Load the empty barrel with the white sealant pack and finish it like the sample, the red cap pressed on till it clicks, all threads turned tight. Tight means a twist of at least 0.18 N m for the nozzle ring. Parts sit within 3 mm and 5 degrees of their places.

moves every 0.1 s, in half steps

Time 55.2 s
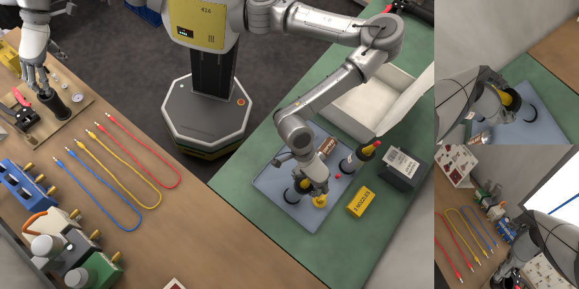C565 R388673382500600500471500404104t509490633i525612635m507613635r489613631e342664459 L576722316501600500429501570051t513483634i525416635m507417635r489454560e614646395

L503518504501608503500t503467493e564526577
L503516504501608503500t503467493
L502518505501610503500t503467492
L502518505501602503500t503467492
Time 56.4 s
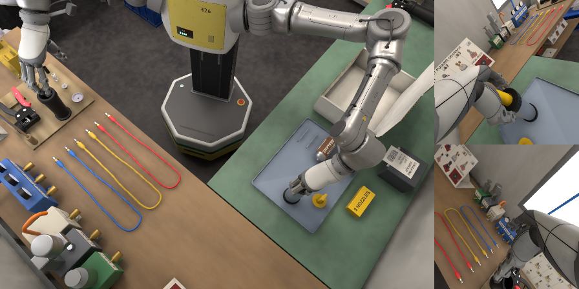C565 R388673381500600500471500404104t509490633i525612635m507613635r489613631e342664459 L576722316501600499593500536051t513483634i526416635m507417635r489454560e623650406

L504516505503604502500t503467492
L503516502503608499500t503468493
L503516502503608499500t503468493e427526404
L503516502503608499500t503468493e421526408
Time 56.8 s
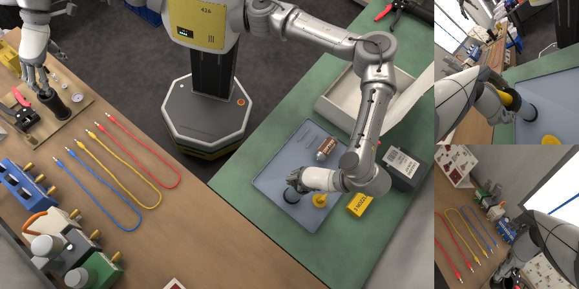C565 R388673381500600500471500404104t509490633i525612635m507613635r489613631e342664459 L576722317499600499592500462051t513483634i526416635m507417635r489454560e612654389

L503516502504606497500t503467492e420524418
L503516502504608497500t503467492e423526429
L503516502504606497500t503467492e429520442
L503516502504596497500t503467492e443514459
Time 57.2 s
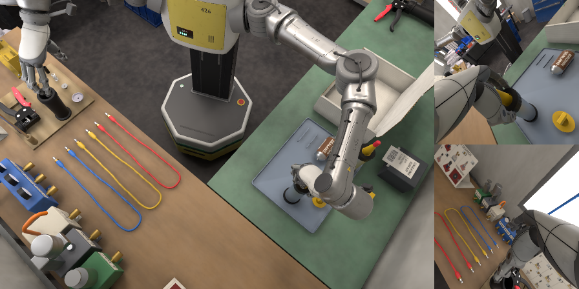C565 R388673381500600500471500404104t509490633i525612635m507613635r489613631e342664459 L576722317499600500541500409051t513483634i526416635m507417635r489454560e598657376

L503514502502580497500t503467492e459508470
L503514502501550498500t503467492
L503514502501520498500t503467493
Lt503467492
